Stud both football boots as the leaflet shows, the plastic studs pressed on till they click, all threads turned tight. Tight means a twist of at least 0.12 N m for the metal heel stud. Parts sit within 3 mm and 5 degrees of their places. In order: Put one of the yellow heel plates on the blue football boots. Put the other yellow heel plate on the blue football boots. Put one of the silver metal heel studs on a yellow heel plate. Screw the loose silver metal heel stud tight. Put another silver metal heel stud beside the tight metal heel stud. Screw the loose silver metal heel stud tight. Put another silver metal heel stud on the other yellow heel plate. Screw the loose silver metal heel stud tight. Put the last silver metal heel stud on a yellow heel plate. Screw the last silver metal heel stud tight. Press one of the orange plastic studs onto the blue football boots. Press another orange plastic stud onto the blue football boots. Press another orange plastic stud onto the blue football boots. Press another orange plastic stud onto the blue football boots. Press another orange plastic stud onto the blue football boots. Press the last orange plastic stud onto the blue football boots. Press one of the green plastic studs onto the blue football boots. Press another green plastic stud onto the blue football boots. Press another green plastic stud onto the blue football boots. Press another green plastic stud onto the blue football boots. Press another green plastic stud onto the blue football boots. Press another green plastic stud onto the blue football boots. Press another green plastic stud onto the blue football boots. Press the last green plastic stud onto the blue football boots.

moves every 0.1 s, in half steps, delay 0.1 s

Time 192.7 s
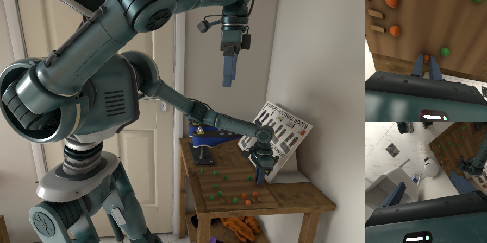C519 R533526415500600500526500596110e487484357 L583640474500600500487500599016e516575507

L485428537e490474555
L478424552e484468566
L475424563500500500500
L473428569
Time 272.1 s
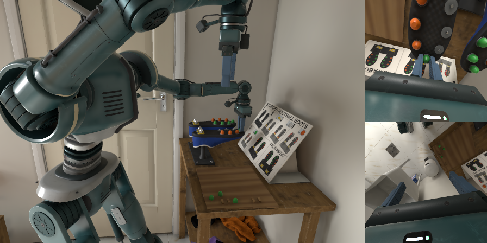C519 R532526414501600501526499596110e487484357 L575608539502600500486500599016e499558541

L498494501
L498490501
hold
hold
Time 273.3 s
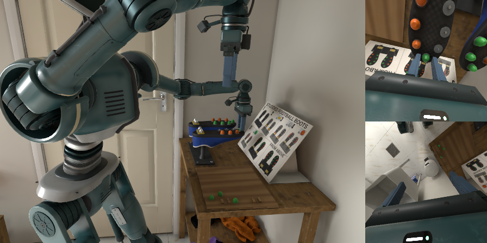C519 R533526415500600500526500596110e487484357 L574606539500600500487500599028e499557541

L488456471
L476462441
L468478419
L462496409e489502507
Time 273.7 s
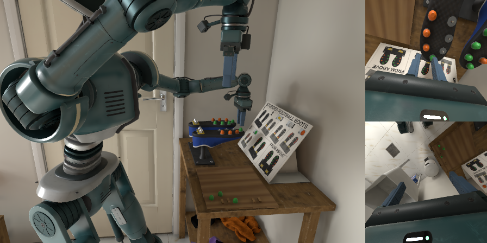C519 R533526415500600500526500596110e487484357 L572598532500600500487500599028e498555543

L461512407
L461520407499500502500
L461526405
L463530408
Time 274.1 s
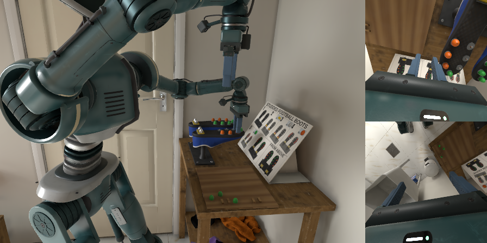C519 R533526415500600500526500596110e486484357 L563599510500600500487500599028e496557543

L464536412
L464538412
L464542412
L465544414
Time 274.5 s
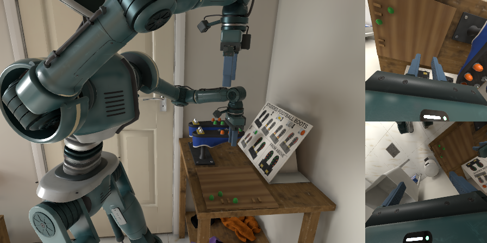C519 R533526415500600500526500596110e486484357 L555607490500600500487500599028e498565538

L467546415
L466550417
L466552419
L467554421
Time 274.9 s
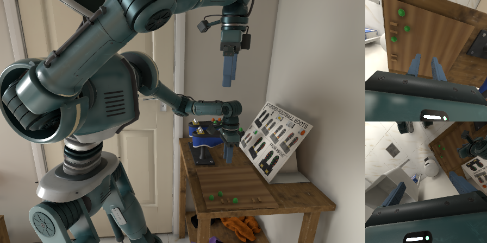C519 R533526415500600500526500596110e486484357 L547618471500600500487500599028e500575530

L472556427
L474556434
L481548451
L488536471
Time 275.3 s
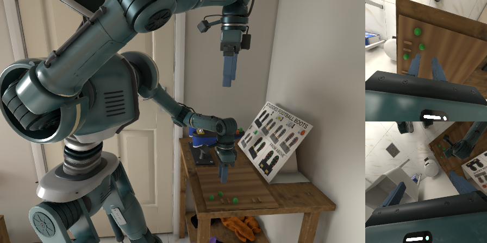C519 R533526415500600500526500596110e486484357 L541630455500600500487500599028e501584519

L493520488
hold
hold
L502500501
L502502501
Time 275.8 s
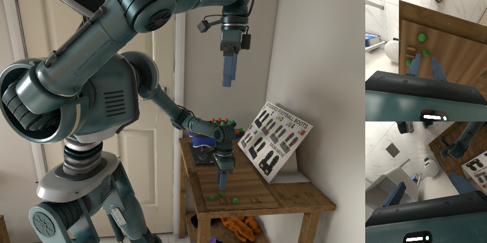C519 R533526415500600500526500596110e486484357 L540634453500600500487500599028e500587516

L500516500
L498530499
L498536499
L500534500
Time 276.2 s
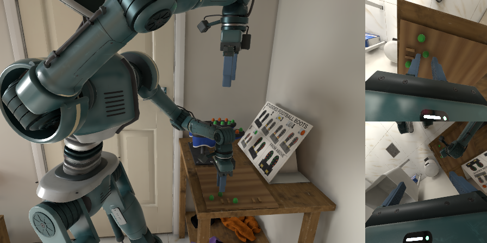C519 R533526415500600500526500596110e486484357 L540637453500600500487500599028e499588516

L500524500
L500514500
hold
L500502500
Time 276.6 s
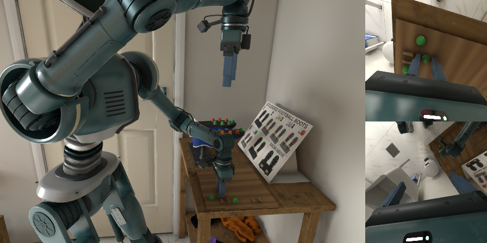C519 R533526415500600500526500596110e486484357 L540642453500600500487500599028e498589515

L500500500500500500472
hold
hold
hold
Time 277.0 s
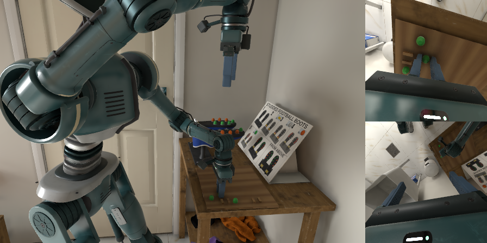C519 R533526415500600500526500596110e486484357 L540643453500600500487500599018e498589515

hold
hold
L501480502
L502458509
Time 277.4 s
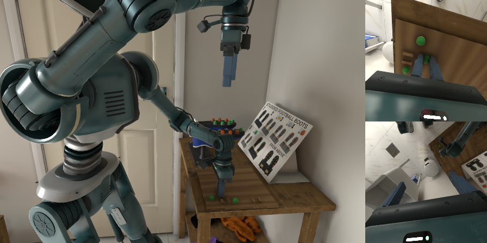C519 R533526415500600500526500596110e486484357 L540643453500600500487500599017e498589515

L508442528
L515432548
L519430564
L522432573
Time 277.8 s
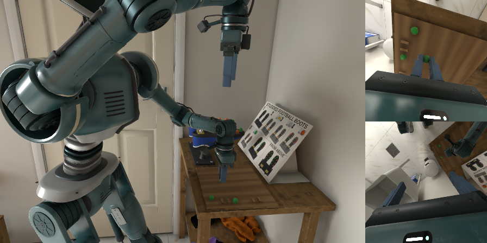C519 R533526415500600500526500596110e486484357 L542629460501600500487500599017e499584521

L524436580e498446556
L525440585
L525446585
L526450587
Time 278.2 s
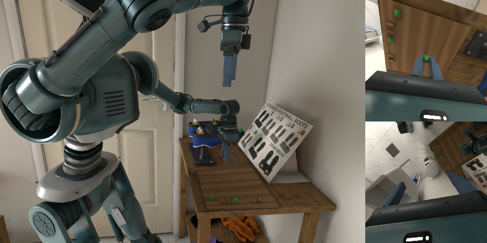C519 R533526415500600500526500596110e486484357 L547615478500600500487500599017e498573533

L527454592
L528458594
L528462594
L528466594
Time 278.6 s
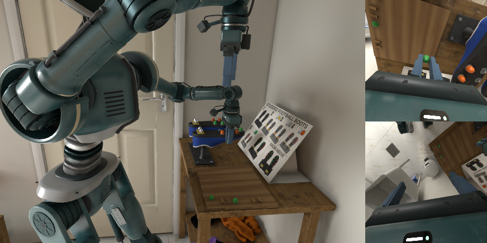C519 R533526415500600500526500596110e486484357 L553606496500600500487500599017e494562543

L530470596
L529474598
L531478599
L531484599
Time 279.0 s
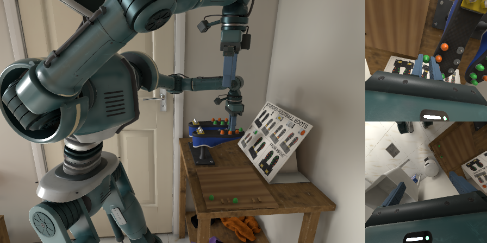C519 R533526415500600500526499596110e486484357 L560599521500600499487500599017e490552548

L528490594
L525498585502500499500
L519508564
L513514541
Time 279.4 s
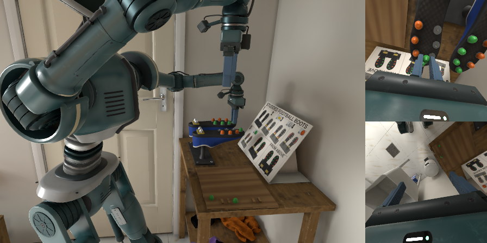C519 R533526415500600500526500596110e486484357 L565597540500600499487500599017e491550549

L506510521
hold
hold
hold
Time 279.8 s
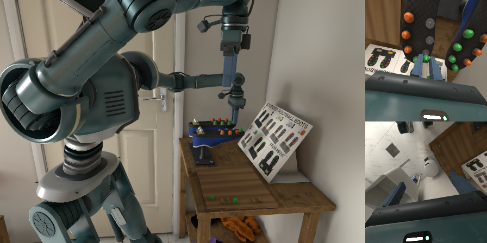C519 R533526415500600500526500596110e486484357 L566599544500600500487500599017e491550548

hold
hold
L500512500
L502524501
L502528501
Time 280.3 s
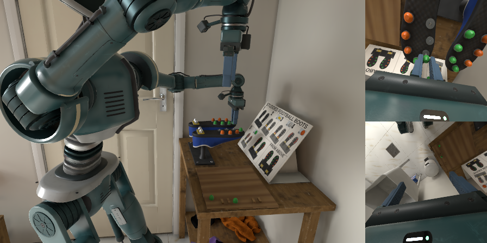C519 R533526415500600500526500596110e486484357 L566600544500600500487500599017e491551548

L500526500
L500520500
L500516500
L500516500
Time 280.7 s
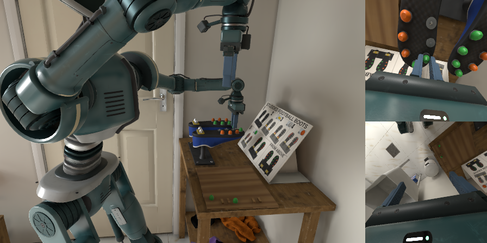C519 R533526415500600500526500596110e486484357 L567606544500600500487500599017e491552548

L500520500
L500526500
L500536500
L500538500
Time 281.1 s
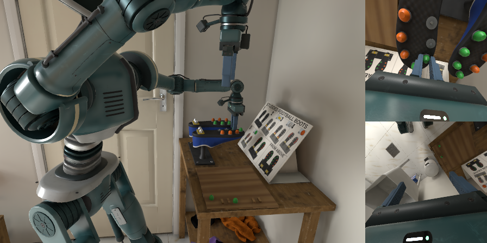C519 R532526414501600501526499596110e486484357 L566607544501600500487500599017e491553547

hold
hold
L498514499
L498496499
L498492499
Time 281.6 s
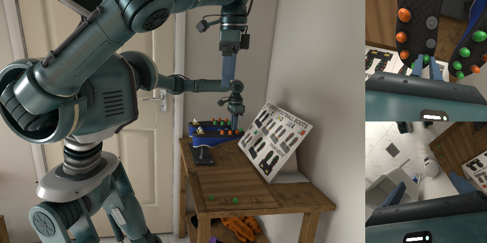C519 R532526414501600501526499596110e486484357 L567608544501600500487500599017e491553547

hold
hold
L500490500
hold
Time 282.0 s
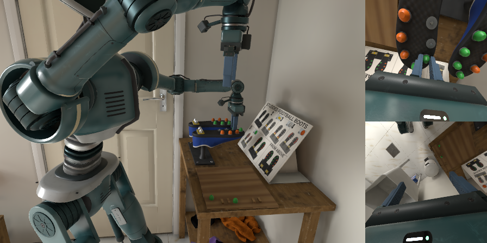C519 R533526415500600500526500596110e486484357 L567608544500600500487500599017e491553548

hold
L500490500500500500511
hold
L498498499500500500500
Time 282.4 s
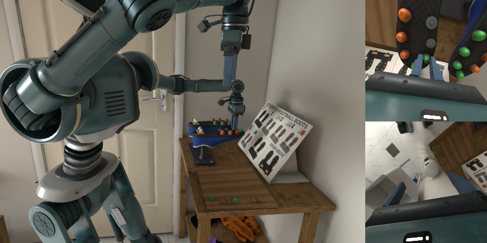C519 R533526415500600500526500596110e486484357 L567607544500600500487500599023e491553548

L498504499
L498500499
L498480499
L498462493
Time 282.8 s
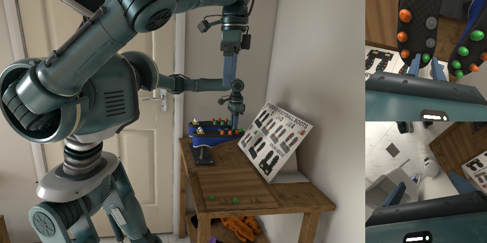C519 R533526415500600500526500596110e486484357 L566606544500600500487500599028e491553548

L494456463
L490464428
L486482406
L485498395
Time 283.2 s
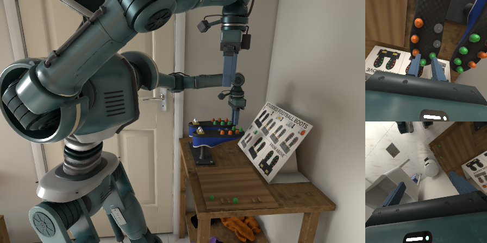C519 R533526415500600500526500596110e486484357 L566598538500600500487500599028e491551548

L484512393
L484520393
L484526393
L486530394
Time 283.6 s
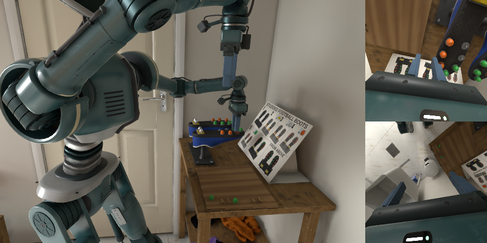C519 R533526415500600500526500596110e486484357 L562599513500600501487499599028e495557544

L485534395
L485536397498500501500
L486540400
L485544402
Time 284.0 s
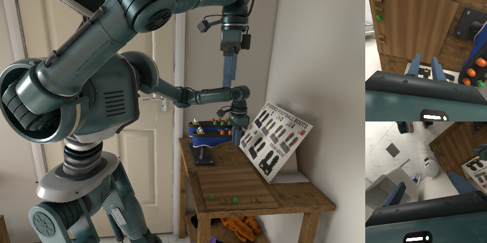C519 R533526415500600500526500596110e486484357 L559605492500600500487500599028e501568535

L486546400
L487548402500500500500
L487552404
L486554406
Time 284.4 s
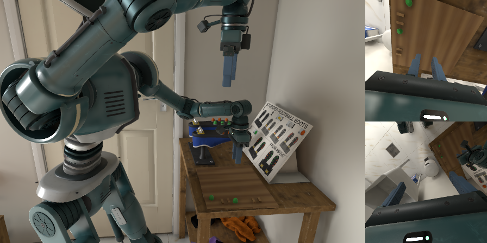C519 R533526415500600500526500596110e486484357 L556615470500600500487500599028e506577521

L486556412e511528441
L489556424
L492548443
L494538463
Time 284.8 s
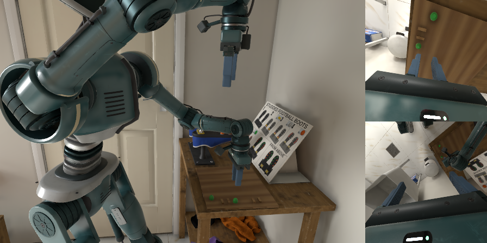C519 R533526415500600500526500596110e486484357 L554629448500600501487499599028e509584507

L496522484
hold
hold
hold
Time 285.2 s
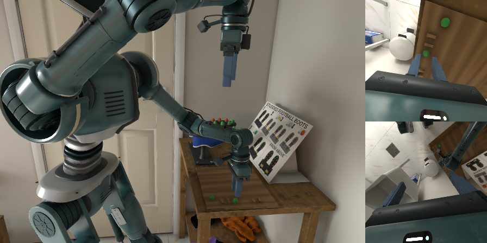C519 R533526415500600500526500596110e486484357 L553634443500600500487500599028e508586503

L502516501
L501530502
L501536502
L502536501
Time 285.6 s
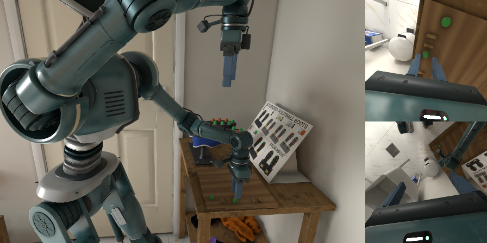C519 R533526415500600500526500596110e486484357 L553636443500600500487500599028e508587503

L501526498
L498514499
hold
L500502500
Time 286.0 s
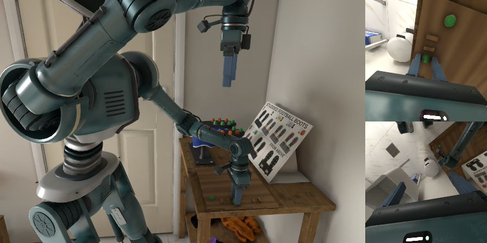C519 R533526415500600500526500596110e486484357 L553643443500600500487500599028e507588503

L500500500500500500472
L500500500
hold
hold
